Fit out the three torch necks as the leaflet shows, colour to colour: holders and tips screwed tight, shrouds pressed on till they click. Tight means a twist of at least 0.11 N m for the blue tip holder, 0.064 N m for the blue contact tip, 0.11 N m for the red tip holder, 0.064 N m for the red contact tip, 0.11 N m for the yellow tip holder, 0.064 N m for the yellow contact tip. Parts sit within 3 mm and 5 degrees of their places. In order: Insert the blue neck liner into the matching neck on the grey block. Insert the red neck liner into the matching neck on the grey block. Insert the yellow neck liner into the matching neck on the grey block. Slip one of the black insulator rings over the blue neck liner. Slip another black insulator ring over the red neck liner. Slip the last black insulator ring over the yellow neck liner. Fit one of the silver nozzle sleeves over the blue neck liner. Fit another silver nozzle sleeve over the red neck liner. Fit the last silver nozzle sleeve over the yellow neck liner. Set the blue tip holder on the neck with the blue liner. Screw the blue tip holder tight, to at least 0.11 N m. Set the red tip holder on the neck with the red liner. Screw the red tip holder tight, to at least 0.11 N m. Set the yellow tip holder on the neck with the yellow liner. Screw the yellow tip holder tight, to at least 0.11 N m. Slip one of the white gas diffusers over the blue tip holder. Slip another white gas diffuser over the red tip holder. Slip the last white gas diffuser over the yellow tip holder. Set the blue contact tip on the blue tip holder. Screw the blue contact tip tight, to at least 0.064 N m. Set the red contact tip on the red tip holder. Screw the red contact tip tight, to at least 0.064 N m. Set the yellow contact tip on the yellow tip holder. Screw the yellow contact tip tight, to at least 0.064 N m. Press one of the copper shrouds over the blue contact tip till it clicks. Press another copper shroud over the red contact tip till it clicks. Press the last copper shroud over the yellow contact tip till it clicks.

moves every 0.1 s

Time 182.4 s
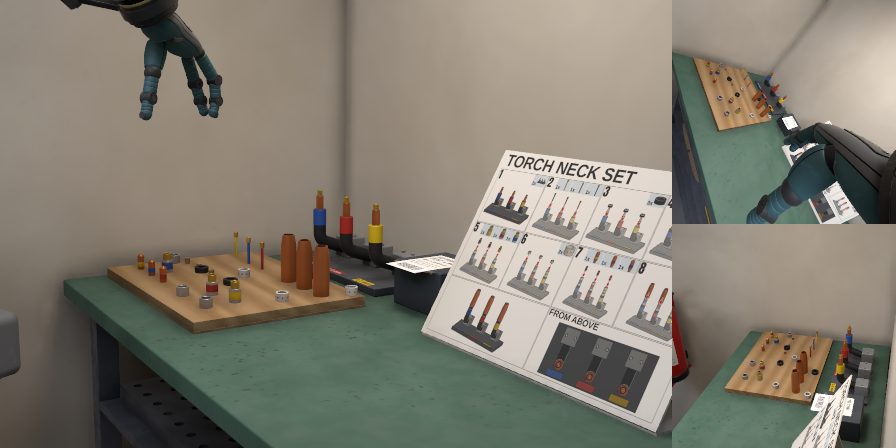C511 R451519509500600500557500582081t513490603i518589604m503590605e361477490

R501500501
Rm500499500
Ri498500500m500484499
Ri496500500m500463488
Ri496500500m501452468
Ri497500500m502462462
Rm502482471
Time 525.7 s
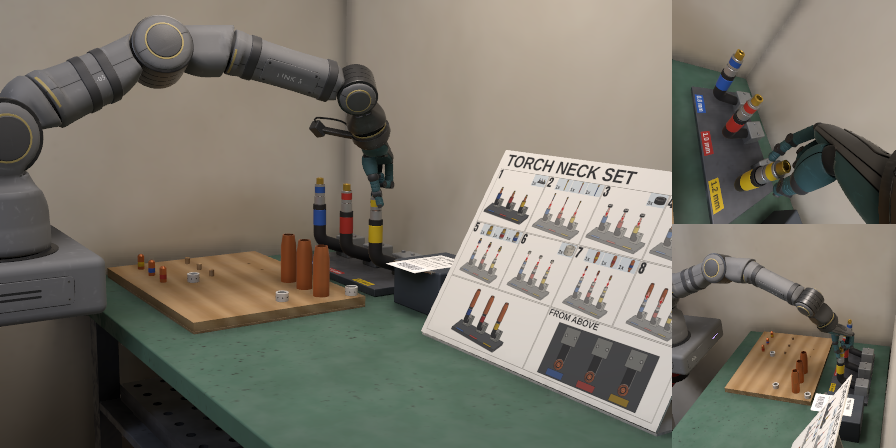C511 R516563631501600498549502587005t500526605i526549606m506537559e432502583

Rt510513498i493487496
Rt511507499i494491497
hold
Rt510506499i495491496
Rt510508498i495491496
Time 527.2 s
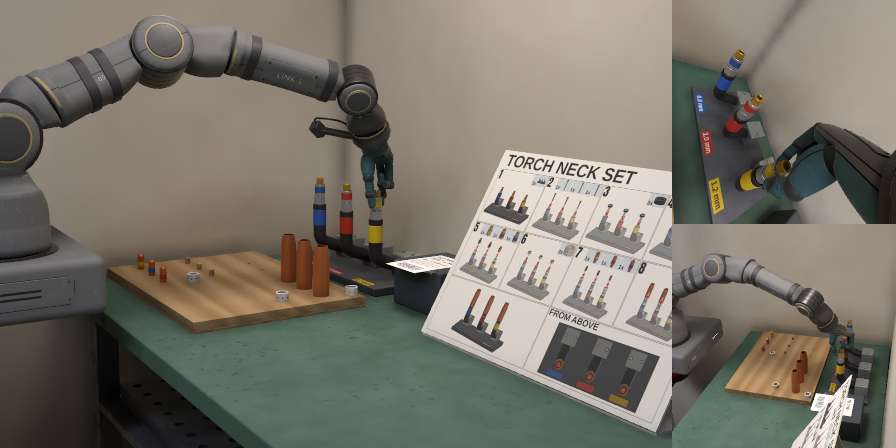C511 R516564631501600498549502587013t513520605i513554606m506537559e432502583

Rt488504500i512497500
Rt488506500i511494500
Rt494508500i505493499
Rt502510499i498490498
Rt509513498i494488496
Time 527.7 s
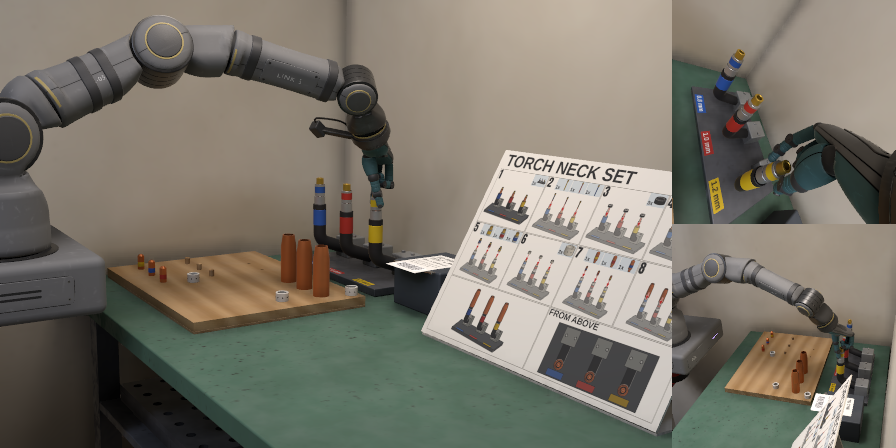C511 R516564631501600498549502587003t501527605i525547605m506537559e432502583

Rt512508499i494490497
Rt510506499
Rt510506499
Ri494491496
Rt509508497i494490495
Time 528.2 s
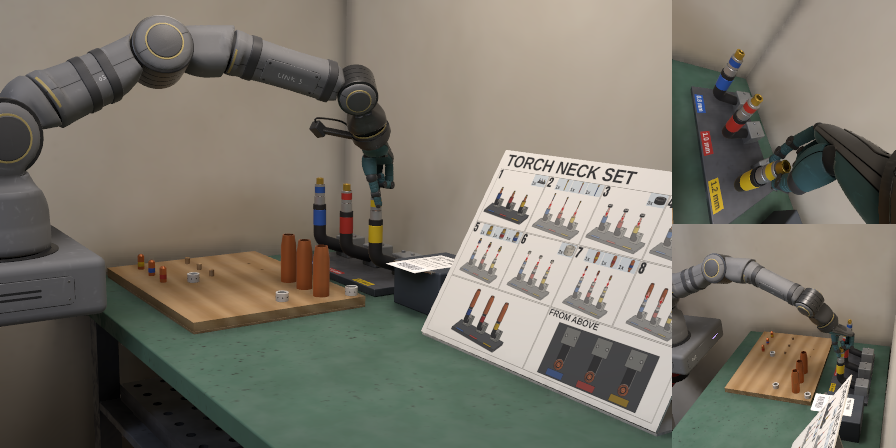C511 R516564631501600498549502587002t505527605i522548606m506537559e432502583

Rt510509497i494490495
hold
Rt510512497i497489496
Rt508513496
Rt504500500i497500500
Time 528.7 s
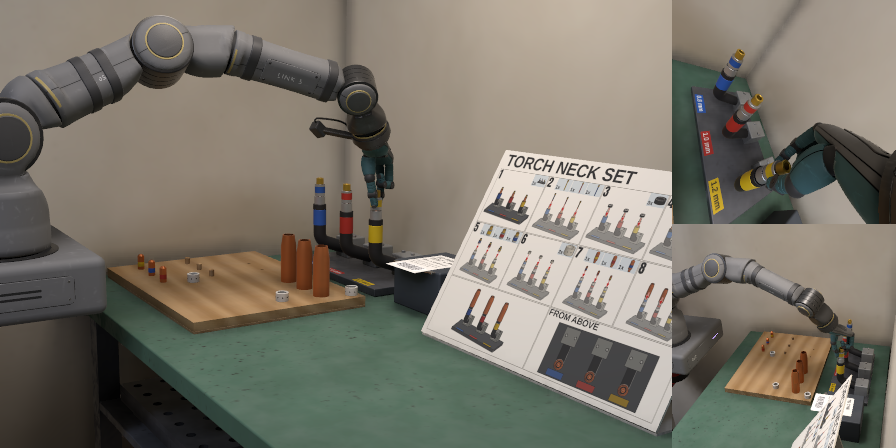C511 R516564631501600498549502587007t512524605i515551606m506537559e432502583

Rt502498500i498502500
Rt502495499i499504499
Rt500496499i501503499
Rt494498499i506502499
Rt488502500i510498500
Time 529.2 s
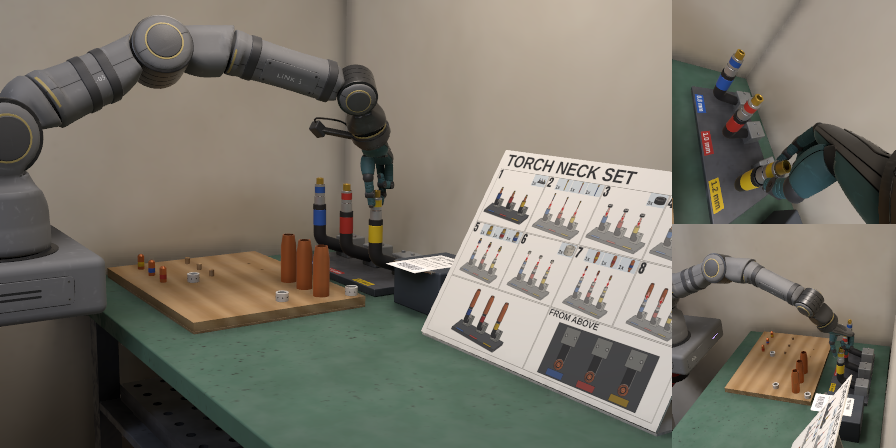C511 R516564631501600498549502587013t513520605i514554605m506537559e432502583

Rt487506500i512495500
Rt491507500i508493500
Rt499509500i501492499
Rt507512499i495489497
Rt510513499i493487496
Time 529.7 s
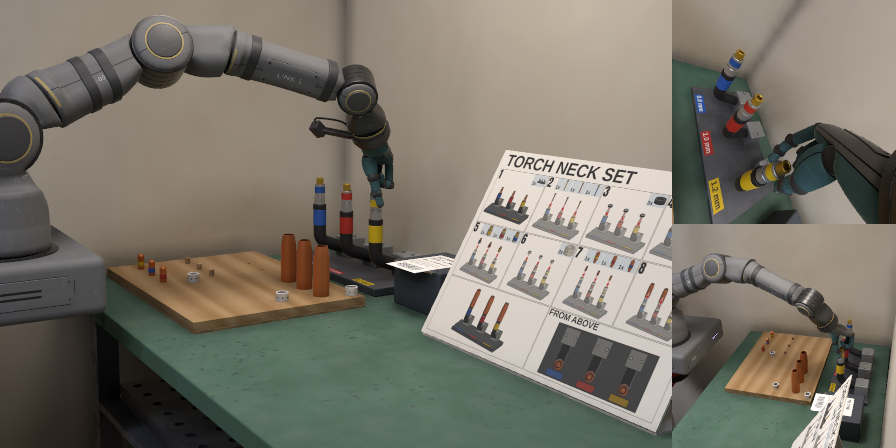C511 R516564631501600498549502587001t502529605i524547605m506537559e432502583

Rt510507499i494491497
Rt510506499
hold
Rt510508498i495491496
Rt510509497i495490495
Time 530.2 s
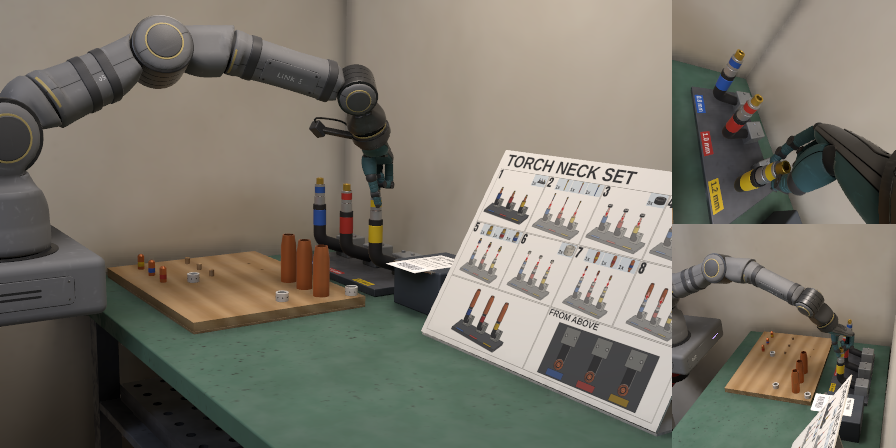C511 R516564631501600498549502587003t506527605i521548606m506537559e432502583

Rt510510497i495490495
Rt510511496i496489495
hold
Rt507513496i499488496
Rt502499500i498501500
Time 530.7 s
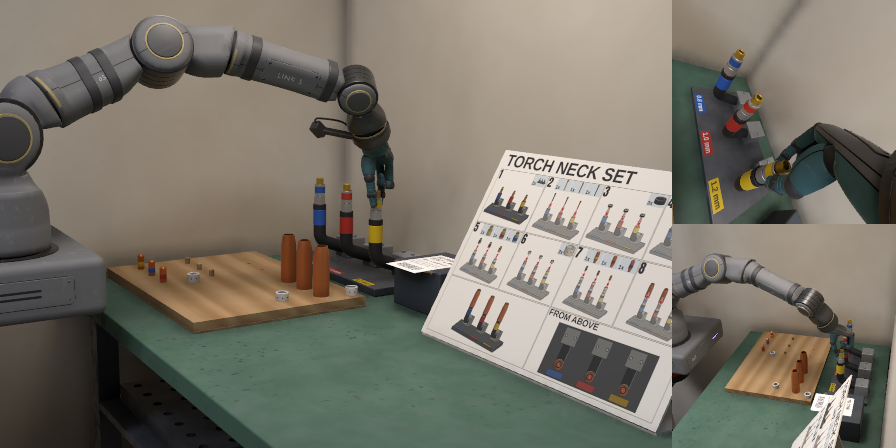C511 R516564631501600498549502587007t512524605i514550605m506537559e432502583

Rt501496500i498504500
Rt500495500i499504500
Rt496497500i503503500
Rt491500500i509500500
Rt487505500i512496500
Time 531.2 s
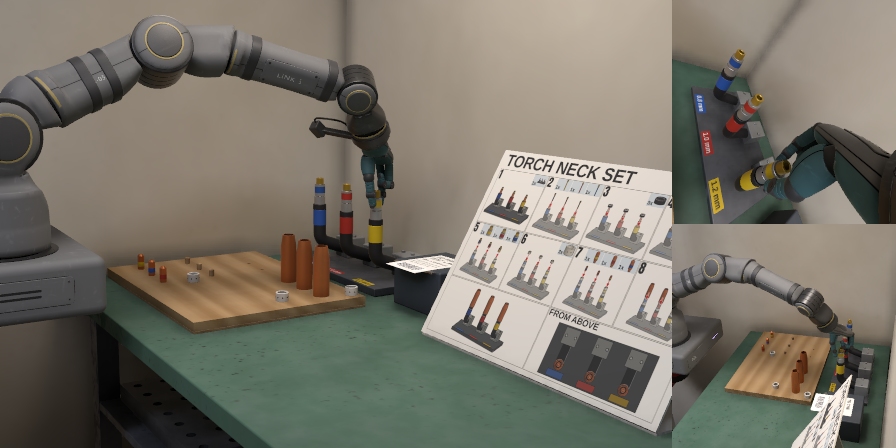C511 R516564631501600498549502587013t512520605i514555606m506537559e432502583

Rt489506500i511494500
Rt496508500i504492499
Rt504511499i497490498
Rt510513498i493487496
Rt511508499i494490497
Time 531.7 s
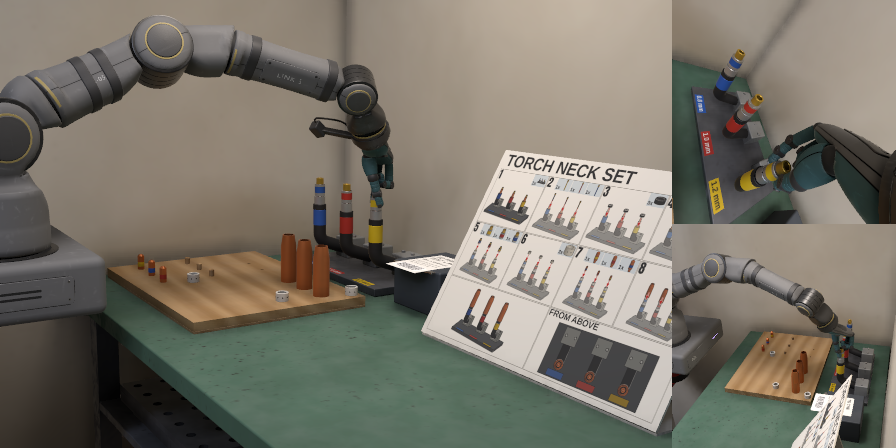C511 R516564631501600498549502587000t503529605i524547605m506537559e432502583

hold
Ri495491496
Rt509508498i494491496
Rt510509497i494490495
hold
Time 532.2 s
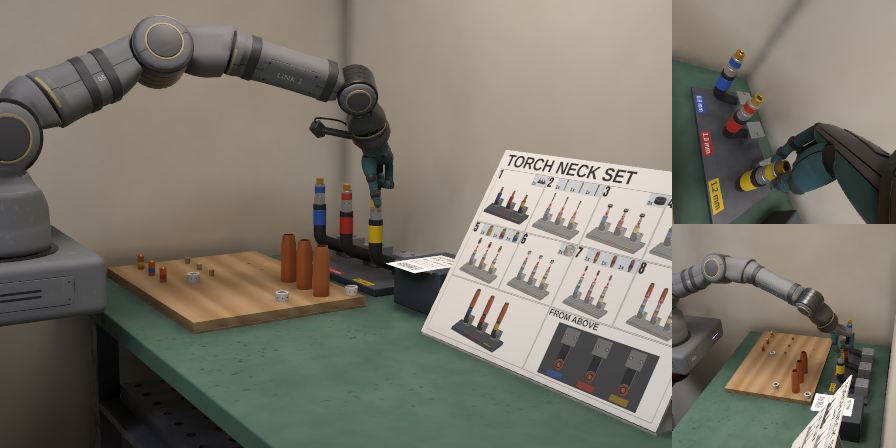C511 R516564631501600498548502587004t506526605i519549606m506537559e432502583

Rt510511496i496489495
hold
Rt508513496
Rt503500500i498500500
Rt502497500i499503500
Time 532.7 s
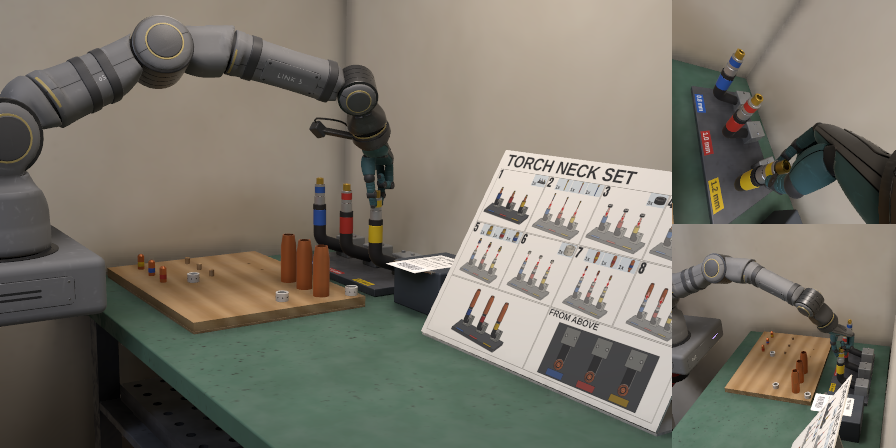C511 R516564631501600498549502587007t513524605i514551606m506537559e432502583

Rt501495500i499504500
Rt498497499i501503499
R500500500t492499500i506501500
Rt487503500i511498500
Rt487506500i512495500
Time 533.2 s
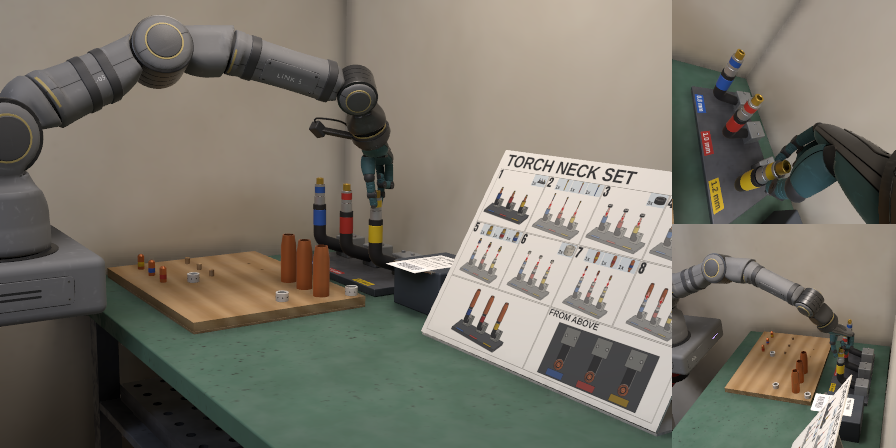C511 R516564631501600498549502587013t507520605i518554606m506537559e432502583

Rt493507500i507493500
Rt501510499i500491498
Rt508512499i494488497
Rt510512498i493488496
Rt511507499i495491497
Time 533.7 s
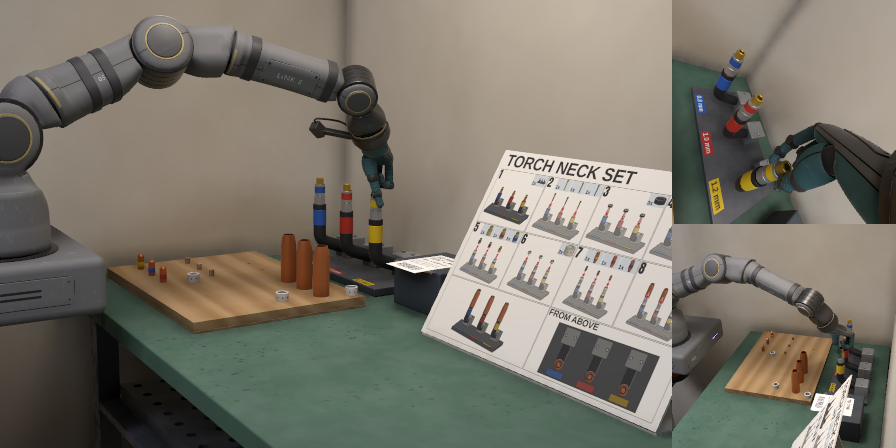C511 R516564631501600498549502587000t502529605i523547605m506537559e432502583

hold
Ri496491496
Rt510508498i494491496
Rt510509497i494490495
Rt511510496
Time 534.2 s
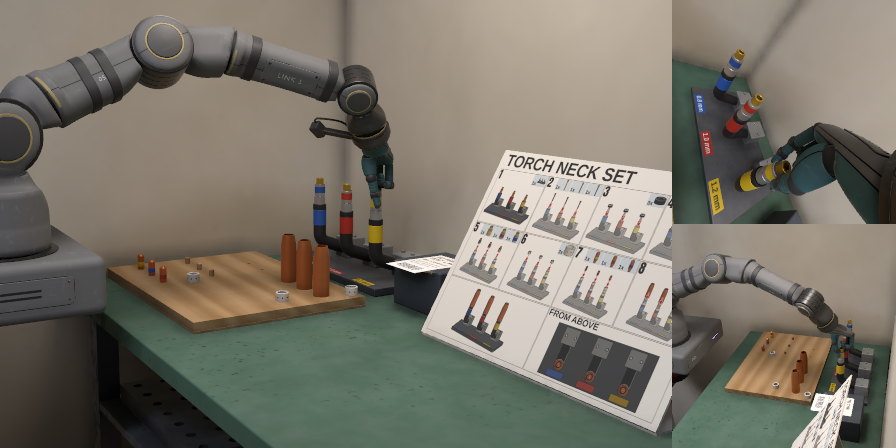C511 R516564631501600498548502587005t506526605i518549606m506537559e432503583

Ri497489495
Ri498489496
hold
Rt505498500i498502500
Rt505494500i499505500
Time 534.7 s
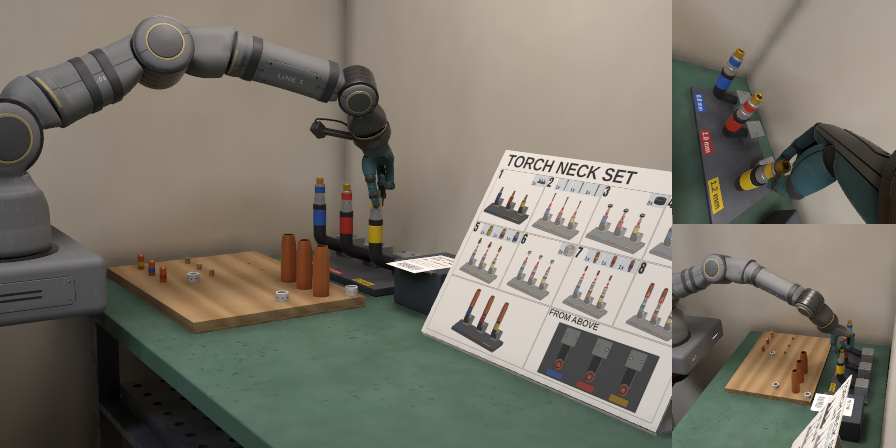C511 R516564631501600498549502587007t510525605i513551606m506537559e432503583

Rt503495500
Rt497497500i504503500
Rt490501500i509499500
Rt487505500i512495500
Rt490507500i509493500
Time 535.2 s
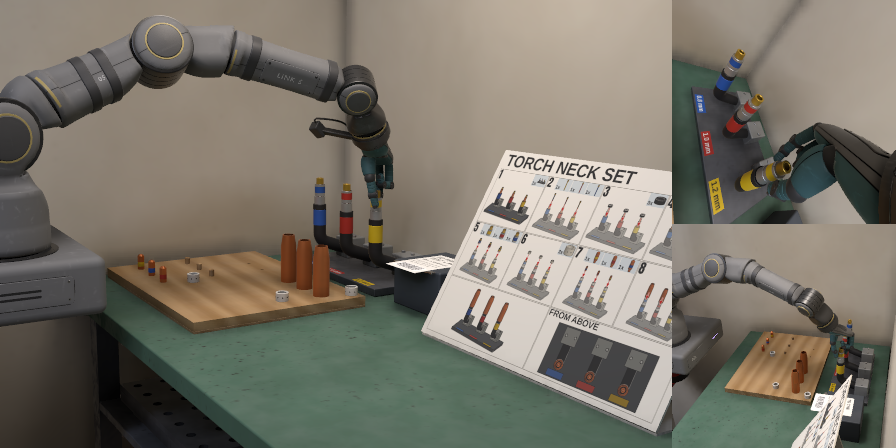C511 R516564631501600498549502587012t505521605i521553606m506537559e432502583

Rt498509500i503492499
Rt506511499i497489497
Rt510513499i493488496
Rt510507499i494491497
Rt510506499
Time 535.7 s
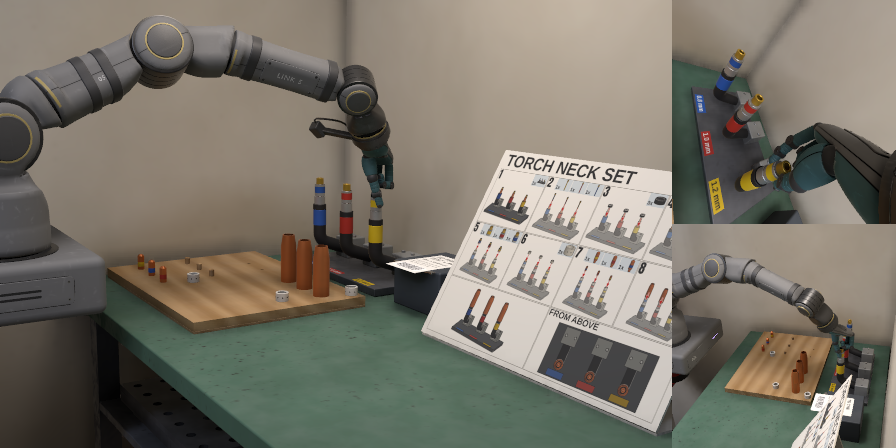C511 R516564631501600498549502587000t503529605i523547605m506537559e432502583

Rt510507499
Rt511508498i495491496
hold
Rt512509497i495491495
Ri496490495
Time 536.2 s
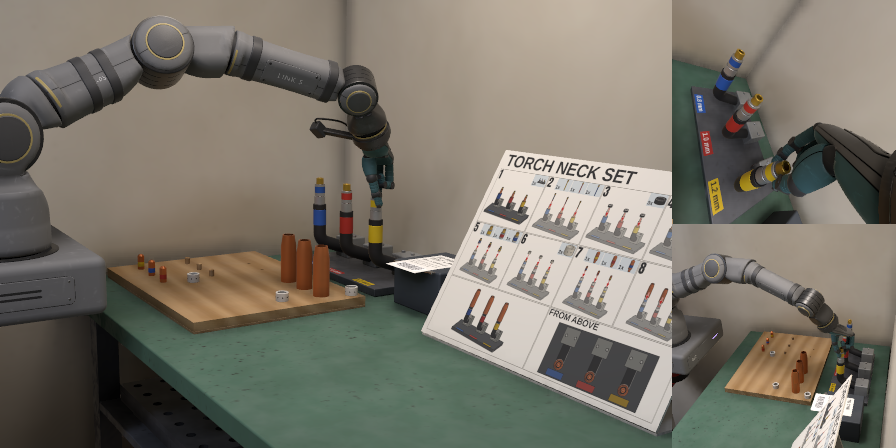C511 R516564631501600498548502587003t505528604i519549606m506537559e432503583

Rt512510497
R499499499i498489496
Rt508508498i499490497
Rt507501500i499497499
Rt507493501i499504500
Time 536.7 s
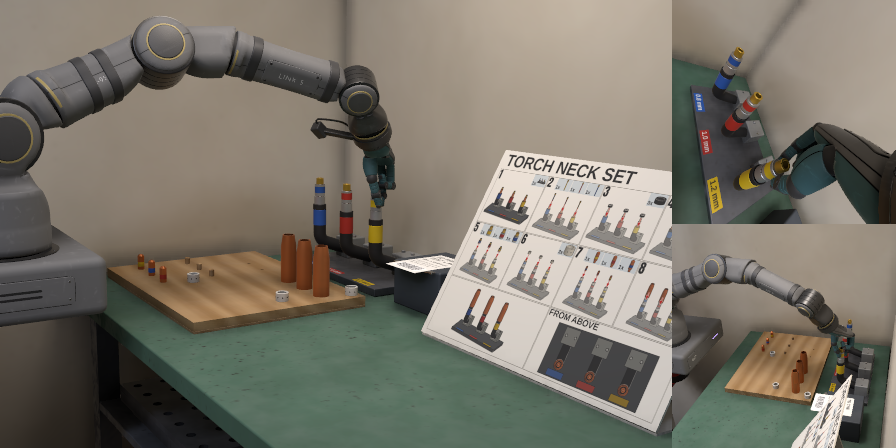C511 R516564631501600498549502587004t507527604i513550605m506537559e433503583

Rt507492501i499505500
hold
Rt502497500
Rt499499500i500501500
Ri501501500
Rt500501500i500501500m500500501
Rt500502500i500502500m500500502
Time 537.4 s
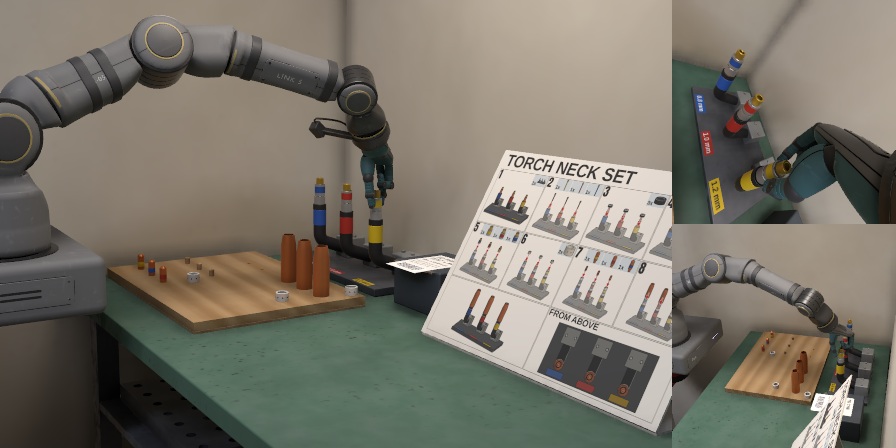C511 R516564631501600498549502587014t513520605i513556605m506537560e432502583

hold
hold
R500499498501500501500m499500501
R499499498503500501500
hold
R499499498m500499501
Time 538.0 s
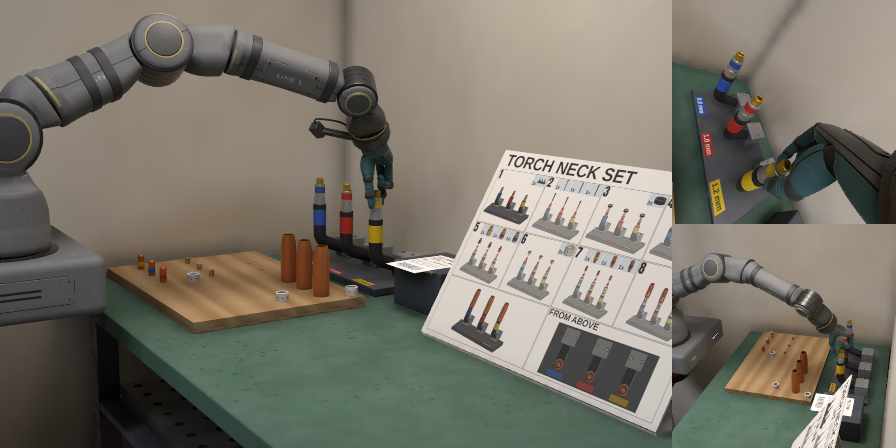C511 R515564631500600500549500587013t513521605i513557605m505537561e432502582

hold
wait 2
Rt500504500i500497500
Rt500506500i500495500
R500500500t500507500i500495500
Rt500506500
